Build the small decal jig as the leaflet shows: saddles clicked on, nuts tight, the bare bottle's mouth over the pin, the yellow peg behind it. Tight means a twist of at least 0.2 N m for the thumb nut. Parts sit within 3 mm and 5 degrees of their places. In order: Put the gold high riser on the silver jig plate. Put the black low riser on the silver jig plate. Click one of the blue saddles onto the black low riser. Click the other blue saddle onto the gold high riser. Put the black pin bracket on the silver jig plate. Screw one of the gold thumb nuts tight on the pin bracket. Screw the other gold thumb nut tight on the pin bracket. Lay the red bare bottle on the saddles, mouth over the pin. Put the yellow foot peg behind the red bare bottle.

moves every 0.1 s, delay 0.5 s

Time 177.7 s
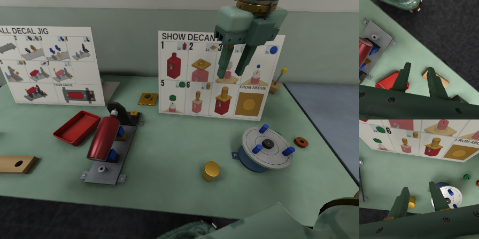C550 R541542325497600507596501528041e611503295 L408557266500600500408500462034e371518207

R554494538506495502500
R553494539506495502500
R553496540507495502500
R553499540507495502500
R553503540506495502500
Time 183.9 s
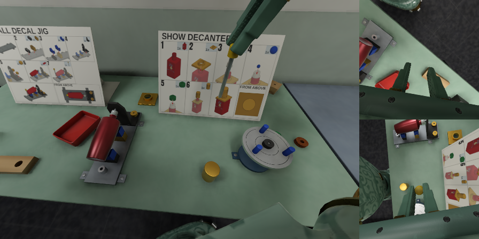C550 R519520302459591495489500599016e603503301 L408557266500600500408500462034e371518207

R439507479500480501500
R440512480500480501500
R442519480500480501500
R446528482499482501500
R451536484499484501500
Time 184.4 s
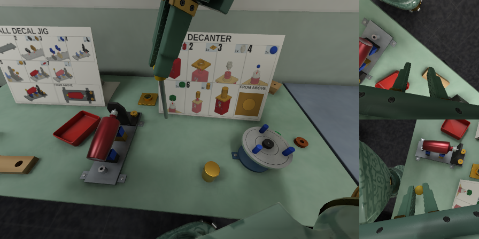C550 R489522288464591481455500589016e573496310 L408557266500600500408500462034e371518207

R459545486500486501500
R468551489500489502500
R479552492500492501500
R487549495500495501500
R493543497
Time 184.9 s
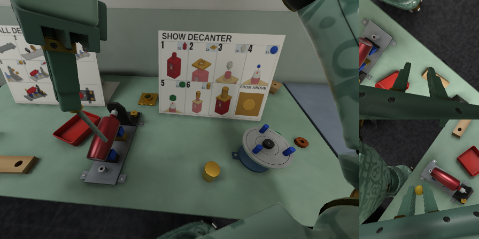C550 R459532278472591469427501569016e541501310 L408557266500600500408500462034e371518207

R497535498
R500520499
hold
hold
R500499499500499500500
